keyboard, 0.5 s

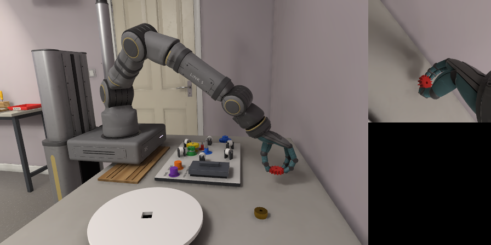R 238 266 573, 0 100 0, 99 0 -11, 30, tips 13 17 104, 20 59 105, 5 61 105. Base. Camera 319, -1 22 98, 100 5 0

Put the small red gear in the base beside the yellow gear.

> a81 r32 w128 q38 x15
